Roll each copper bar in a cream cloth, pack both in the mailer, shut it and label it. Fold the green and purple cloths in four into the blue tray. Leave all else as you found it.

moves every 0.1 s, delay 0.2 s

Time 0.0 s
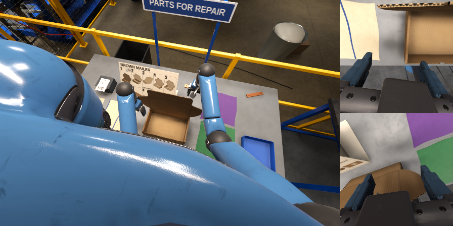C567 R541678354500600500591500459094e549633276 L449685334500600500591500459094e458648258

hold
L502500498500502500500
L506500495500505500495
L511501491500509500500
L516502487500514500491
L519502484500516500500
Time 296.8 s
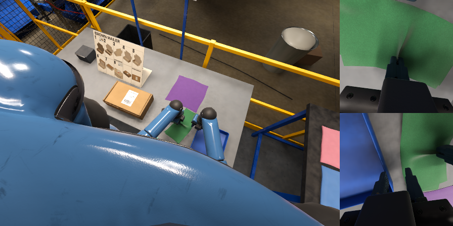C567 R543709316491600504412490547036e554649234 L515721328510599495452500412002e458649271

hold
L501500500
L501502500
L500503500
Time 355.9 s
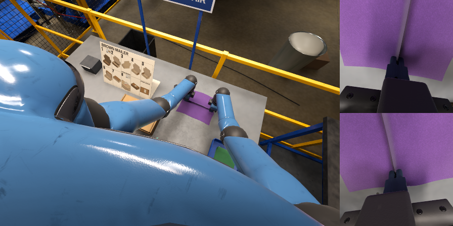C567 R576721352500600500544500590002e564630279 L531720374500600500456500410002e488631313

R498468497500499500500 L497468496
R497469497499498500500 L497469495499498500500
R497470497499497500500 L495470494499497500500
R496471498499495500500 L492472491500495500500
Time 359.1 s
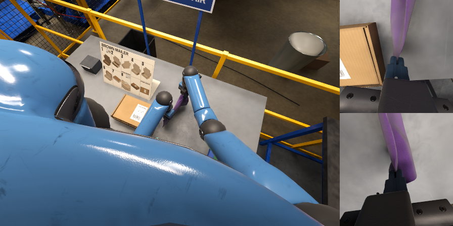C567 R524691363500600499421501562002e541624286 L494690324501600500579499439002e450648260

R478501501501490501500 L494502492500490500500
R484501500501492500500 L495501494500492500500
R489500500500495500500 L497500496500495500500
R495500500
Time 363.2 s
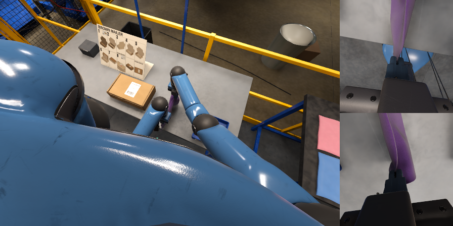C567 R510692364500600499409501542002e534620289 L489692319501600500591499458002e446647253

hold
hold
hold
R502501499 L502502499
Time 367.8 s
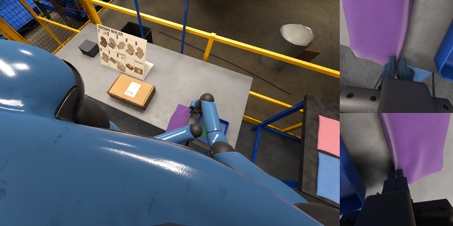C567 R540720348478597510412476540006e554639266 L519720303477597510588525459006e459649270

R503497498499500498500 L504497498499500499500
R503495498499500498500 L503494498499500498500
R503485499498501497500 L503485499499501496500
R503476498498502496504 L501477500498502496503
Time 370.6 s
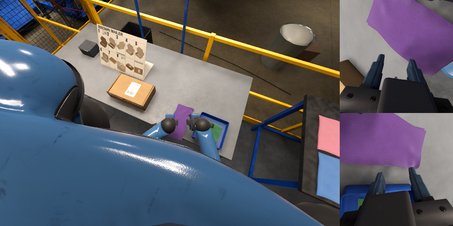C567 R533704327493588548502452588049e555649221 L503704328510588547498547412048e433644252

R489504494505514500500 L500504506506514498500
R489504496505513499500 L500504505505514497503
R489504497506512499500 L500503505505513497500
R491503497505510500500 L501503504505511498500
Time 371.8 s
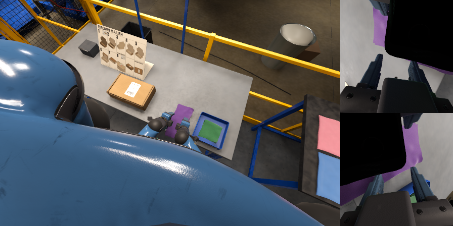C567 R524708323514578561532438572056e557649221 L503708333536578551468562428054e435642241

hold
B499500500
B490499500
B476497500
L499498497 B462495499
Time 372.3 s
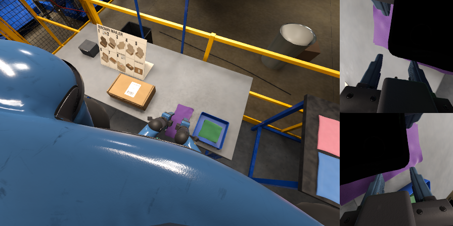C567 R524708323514578561532438572053e557649220 L503708333536578551468562428054e435642241

B454494499
B453494499
B461495500
B475497500
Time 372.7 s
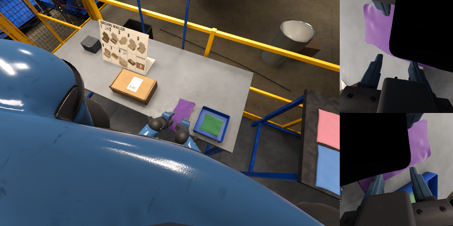C567 R524708323514578561533439572053e557649220 L502708332536578551468562428054e435642240

hold
hold
hold
hold
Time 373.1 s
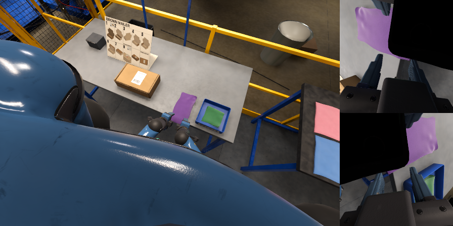C566 R524707324515578561532438571053e558649223 L503707334536577552468563429054e436642244

hold
hold
hold
hold
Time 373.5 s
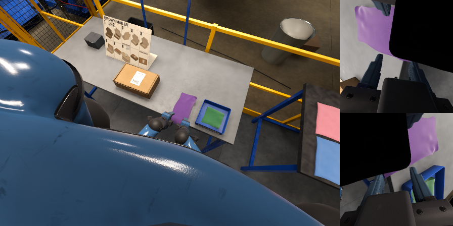C567 R524708323514578561533438572053e557649220 L503708333536578551468562428054e435642240

hold
hold
R500503500500500500504 L500503500
R500507499 L499507499501500500504
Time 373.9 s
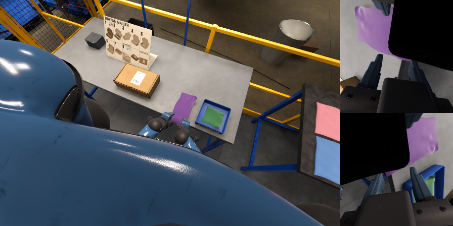C567 R524708323514578561532438572053e557649220 L503708333536578551468562428054e435642241

R500511499501500500500 L499512499
R500516501501500499500 L500516501
R500518502501500499505 L500517502501500499500
R500517502501500500500 L500517502501500499505
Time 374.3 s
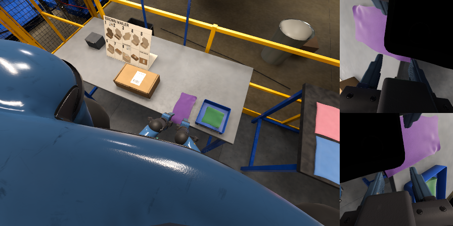C567 R524711323515578561532438571053e557649222 L503711333536578552468562429054e435642242

R500515501501500500500 L500516501501500499505
R500513500501500500500 L500513501501500499505
R500510500 L500509500500500500505
R500506501501500500503 L500506500500500500497
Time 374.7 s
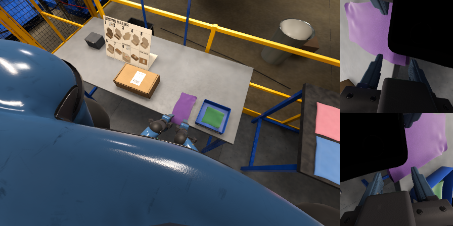C567 R524719324515577562532437570058e556649223 L503719333537576553468564430054e437643243

R500503501
R500500500500500500495
hold
L500500500
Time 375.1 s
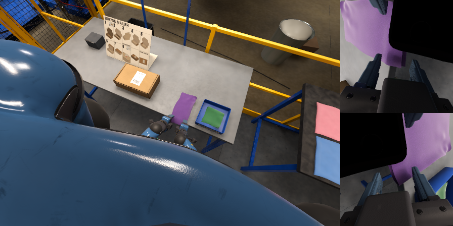C567 R524722324515576563532436569061e555649224 L503722334537576553469564430059e438644244

hold
R500500500
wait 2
R501502502500500500505 L502505503500501500516
R503505505500499500508 L503510507501501500523
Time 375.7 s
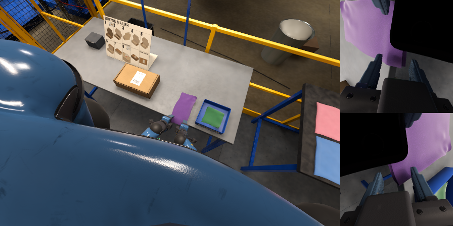C567 R524722324515576563532436570056e555649224 L503722334537576553469564430056e438644244

R504504508 L504510510
R505502510500500500510 L505508511500500501520
R506502511 L506504513
R506501513500500500497 L506501513500500500493
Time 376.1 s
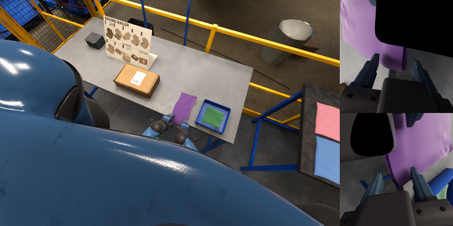C567 R525723326515576563531436570056e554649225 L504725337538576553468565431074e440645247

R503498509 L504497508
R502497503500500500492 L501494503500500500484
R501495500 L500491499
R500493499500500499492 L499489497500500500489
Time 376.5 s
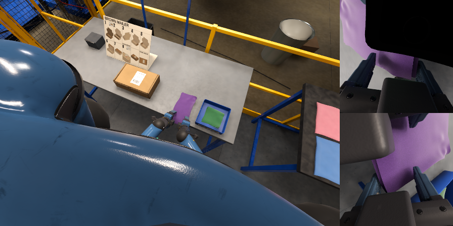C567 R527724331515576563531436570066e553649228 L506726341538576553468565431079e443646251

R499493499 L499489497
R499493499500500500490 L499491498500500500488
R499494498500500500491 L499493498
R499495497500500500489 L498494497500500500488
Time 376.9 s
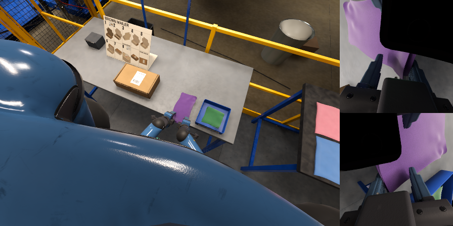C567 R527721331515576563531436570050e553649228 L506722341538576553468565431053e442646249

R498497497 L498496496
R498498496500500500479 L499496497500500500490
R498500496 L498500495
R498502495500500500490 L498503495500500500490
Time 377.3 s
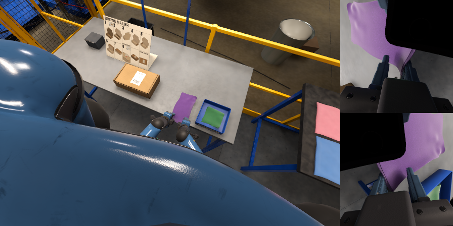C567 R527719330515576563531436570037e554649226 L505719340538576553468565431029e441645247

R498504495500500500490 L498504496
R498504496500500500494 L498504496500500500491
R499503497500500500495 L499503497
R500502498 L499503497
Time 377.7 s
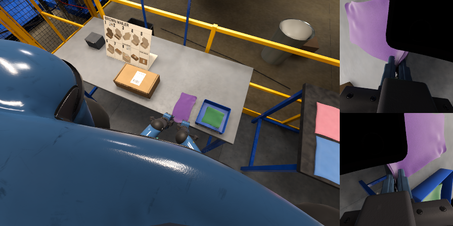C567 R526720328515576563531436570010e554649225 L504720338537576553468564431009e440645246

hold
R500502499
hold
hold
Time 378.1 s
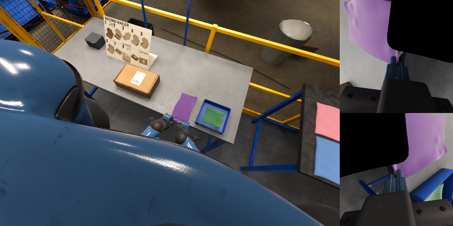C567 R525720327515576564531435570003e554649225 L504720337538576554468565431003e439644246

hold
R500495500 L499496500
R501488501 L500489500
R501480503 L501481502
R502474505499500501500 L502474505499500500500
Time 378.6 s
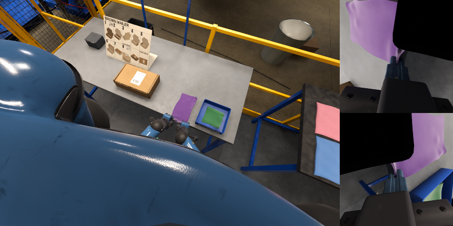C567 R525719327515576563531435570003e555649225 L504719337538576553468565431003e439644245

R503471506498500501500 L502471506
R503471507 L503471507498500501500
R504472509499500500500 L504472509
R504473510498500501500 L505472510499500501500
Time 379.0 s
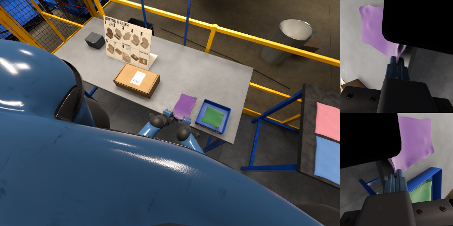C567 R526708329514577562532437571003e555649223 L505708339537577552468563430003e439644244

R504472510498500501500 L505472510498500501500
R504472510498501501500 L504472510498500501500
R504473510498501501500 L504473510498500501500
R505473510498500501500 L505473510498500501500
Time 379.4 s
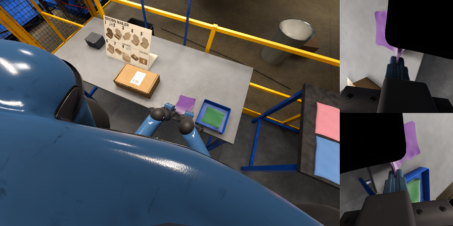C567 R528695333513579560532439573003e554649225 L507695343536579550467561428003e441645246

R505472510498500500500 L505472510498500501500
R504472509498500500500 L505472509498500501500
R504472509498500501500 L504473508498500501500
R504472507498500501500 L503472508497500501500
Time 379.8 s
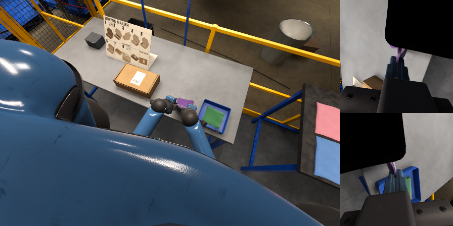C567 R530683338513581557533442574003e552649230 L509683347535581547466558426003e445647252

R504470506498500501500 L504470507497500501500
R504469505497500501500 L505469505498500501500
R505468505497500501500 L505468504498500501500
R505467504498500501500 L506467504497500501500
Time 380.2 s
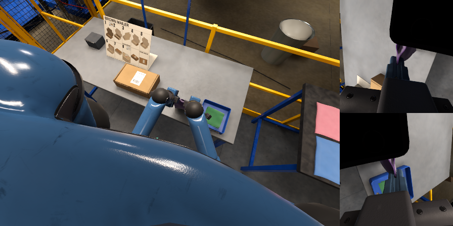C567 R532670340511583555534445576003e550648236 L510670350534583545465555424003e450648259

R506469502498500501500 L507470502497500502500
R508474500497501501500 L507474500498500502500
R509480498 L509479498498500501500
R510484496498500501500 L511484495
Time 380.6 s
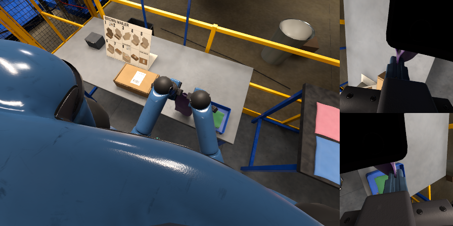C567 R535656342510585552535449578003e549647244 L513656352532585542464552422003e456649270

R515487491 L516488491498500500500
R521489487499500500500 L521489487498500501500
R527491484499500500500 L526491484
R529493483498500501500 L529492483499500500500
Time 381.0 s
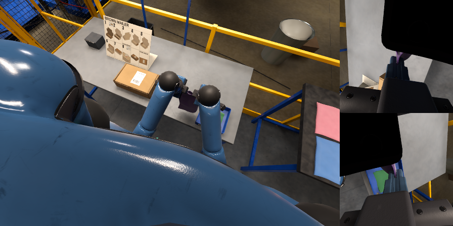C567 R540649339509586549536451579003e549646248 L519649349531586540464549421003e461649276

R529495483 L530494482498500500500
R529497483 L529497483
R527499484499500500500 L527499484
R525500484 L525500484499501501500
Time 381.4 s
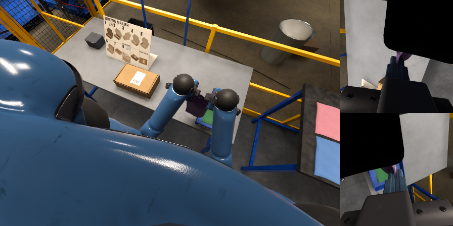C567 R553646332508587548536453580003e552647244 L532646341530587538464548420003e467648279

R525501485499500500500 L524501485498501501500
R525502485498501500500 L525502485498500500500
R525503485 L526503485
R525504485499500500500 L525504485499500500500
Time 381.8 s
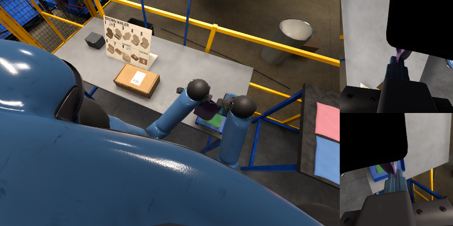C567 R565647325507588547536454581003e555648238 L543647334530588536463546419003e474647281

R523505486499500501500 L523504486
R519505488 L519505488499500500500
R514504491499500500500 L514504491
R509503494 L509503494
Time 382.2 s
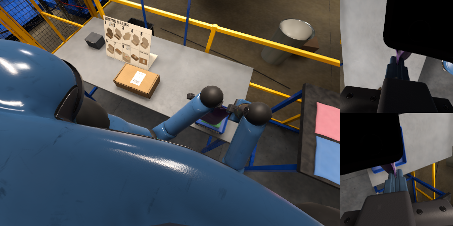C567 R575649318506589545537456582003e556649234 L554649328529589536463545419003e479646280

R504501498
R501500500
hold
hold
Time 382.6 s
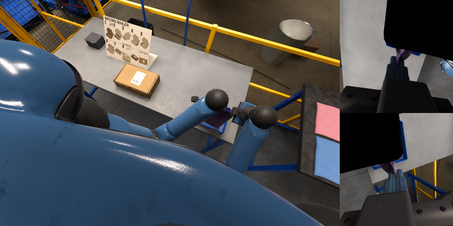C567 R578650316507589545537456582003e556649232 L557650326529589535463544419003e481645280

L500500499
hold
hold
hold
hold
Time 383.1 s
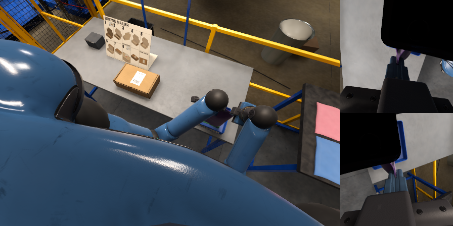C567 R578650316507589545537456582003e556649232 L557650326529589535463544418003e481645280

hold
hold
hold
hold
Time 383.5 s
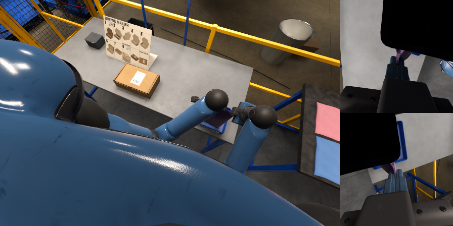C567 R578650316507589545537456582003e557649232 L557650326529589535463544418003e481645280

hold
R501502501499500500500 L501502501499500501500
R502506502 L502506503498500501500
R503510504498500501500 L503510505497500501500
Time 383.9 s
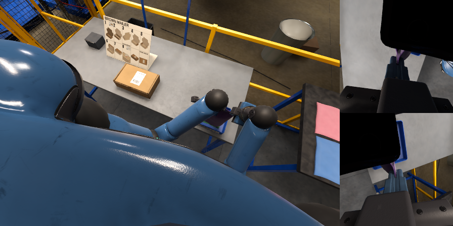C567 R578650316507589545537456582003e557649232 L557650326529589535463544419003e481645280

R504513505498500501500 L504513505497500501500
R504515505498500501500 L504515505497500501500
R503515504497500501500 L503515504497500501500
R502514504497500501500 L503514504498500501500
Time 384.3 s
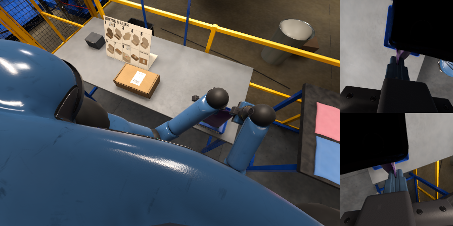C567 R580654318506590542537459583003e557649232 L558654328528591532462541417003e481645281

R503514506 L503513505498500501500
R504513508 L504512508
R505511510 L504511510
R505510511 L505511511
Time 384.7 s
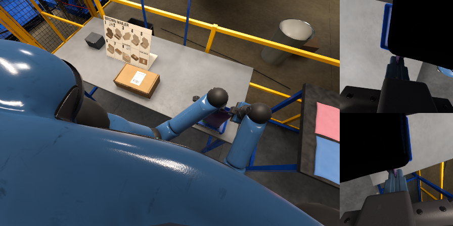C567 R581661320505592539538462585003e557649233 L560661330526592528461537415003e482645282

R505510511 L505511512
R505510511 L505510512
R505511511 L505510511
R505511511 L505511510
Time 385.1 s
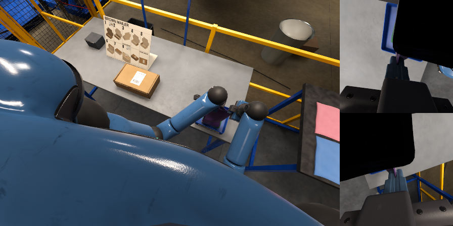C567 R583666325505592539538462585003e558649235 L562666335526592528461536415003e483644284

R505511510 L505511510
R505511510 L504511510
R504510511 L504511510
R504510511 L505511511
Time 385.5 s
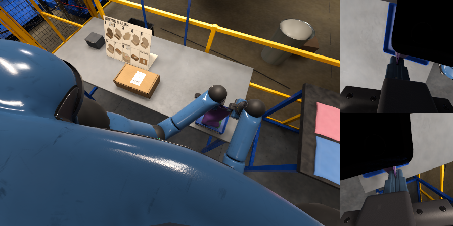C567 R586671330505592539538462585003e559648238 L564671340526592528461537415003e484643285

R505511510 L505510511
R505511510 L504510511
R504511510 L504511510
R504511510 L505511510
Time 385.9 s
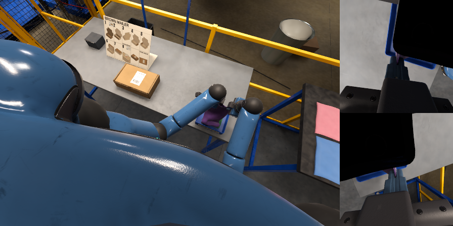C567 R588676335505592539538462585003e560648240 L567676345526592528461536415003e486642288

R505511510 L505511510
R505510511 L504511511
R505510511 L504511510
R505511510 L505510510
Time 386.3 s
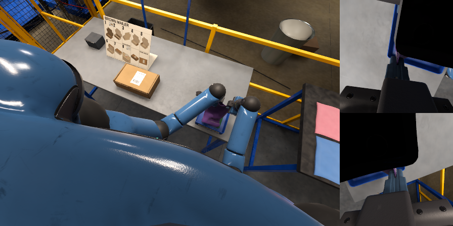C567 R590681339505592539538462585003e561647244 L569681349526592528461537415003e488641290

R505511510 L505510510
R504510509 L504510509
R503508508 L503508508
R502505506 L502506506
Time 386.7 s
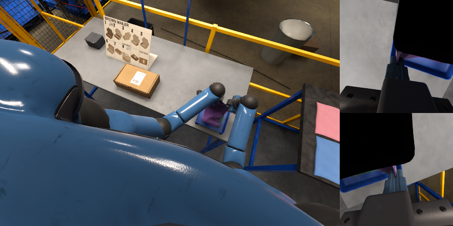C567 R592686344505592539538462585003e563646247 L571686354526592528461537415003e490640292

R502503503 L501504503
R501501501 L501501501
R500500500
hold
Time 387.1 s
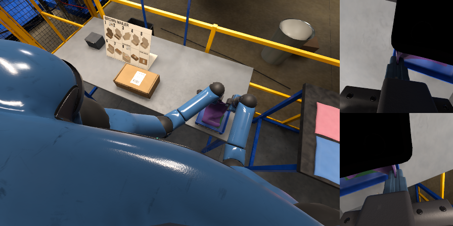C567 R593689347505592539538462585003e563645250 L572689357526592528461537415003e491639294

L500500500
L500499500
R499496497 L498496497
R497491494499501501500 L497491494
R495486490 L495486490
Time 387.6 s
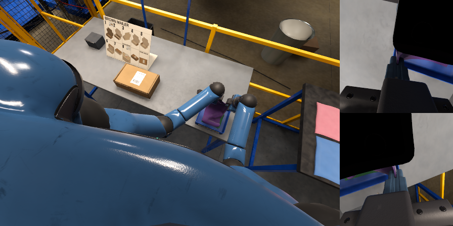C567 R593689347505592539538462584003e563645250 L572689357526592528461537415003e491638294

R494482487 L494482487
R493480485 L493480486
R493479485 L493480485500500500500
R493480486 L493480485
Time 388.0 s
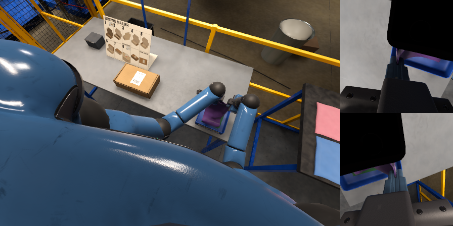C567 R591682342504592539539463584003e562646247 L570682352526592528461537415003e489640292

R493481486 L494480486
R493481485 L494481486
R493480486499500501500 L493480485
R493480486 L493480485
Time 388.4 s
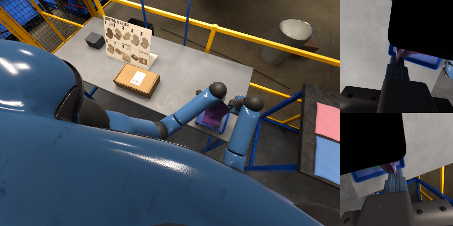C567 R588673336504592539539463584003e561647243 L567673346527592529462537416003e486642289

R493480485 L493481485499500501500
R493481484 L493481485
R493483484499500501500 L493482484
R492484483498500501500 L492484482499500501500
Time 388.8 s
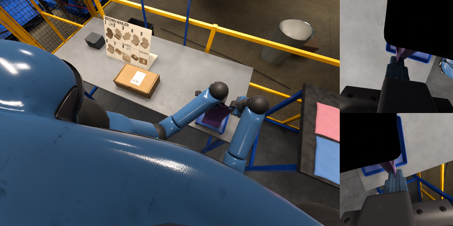C567 R585664329504592538539464585003e560648241 L564664339526592528461537415003e485643286

R491486481 L491486481498500501500
R490489479 L491489479
R490492479498500501500 L491493478
R491498481 L491499481
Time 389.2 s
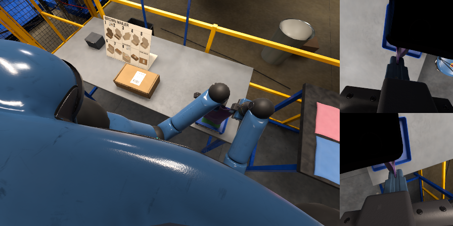C567 R581658321503593537539465585003e559648238 L560658331526593527461535415003e484644284

R493504484 L492504484
R495506488500500500500 L495505488499500500500
R497504493 L497505492
R498503496
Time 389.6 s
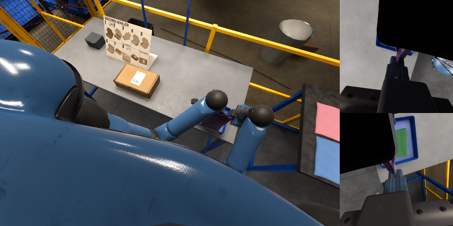C567 R578658313502594535540467585003e557649231 L556658323525593527461535415003e480645280

hold
R500500500
hold
hold
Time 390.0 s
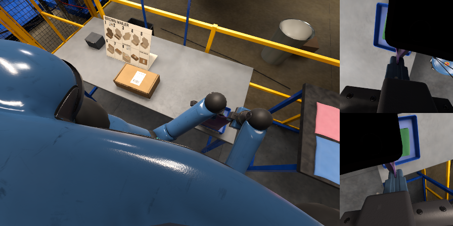C567 R577659312503593536540466585003e555649228 L556659321526593526461534415003e479646279

hold
hold
hold
hold
